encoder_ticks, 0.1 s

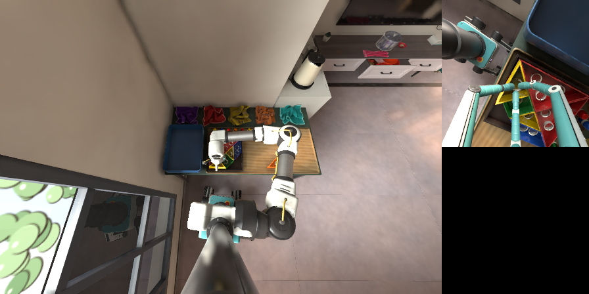R joints 87 17 -101 113 -100 81 -87, 335 57 817, 0 0 -100, 100 7 0, 10, tips 0 -9 197, 11 7 198, -10 7 198. Torso joints 330. Base. Camera 77 2 1830, 36 4 -93, 11 -99 0
3035,2241,901,3328,905,2968,1061,10,0,-9,197,11,7,198,-10,7,198,330,0,0,2048

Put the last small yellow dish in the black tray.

3035,2235,899,3328,905,2966,1040,96,0,-40,203,51,35,202,-49,37,203,330,0,0,2048
